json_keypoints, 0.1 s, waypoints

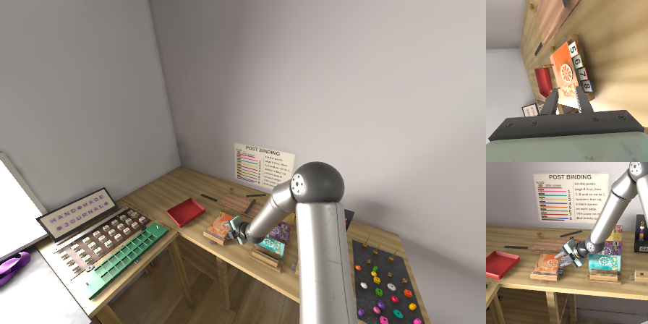R 583 136 87, 66 44 -61, -49 -36 -79, 34. Base. Camera 23 139 736, 88 -11 -46, -12 -99 0
{"arm": {"points": [503.3, 83.5, 160.2, 596.0, 145.4, 108.3, 569.7, 126.0, 65.9]}, "base": [0.0, 0.0, 0.000]}

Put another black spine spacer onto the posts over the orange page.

{"arm": {"points": [535.5, 98.1, 186.7, 630.4, 160.4, 133.6, 597.4, 123.3, 80.6]}, "base": [-0.1, 0.1, 0.001]}
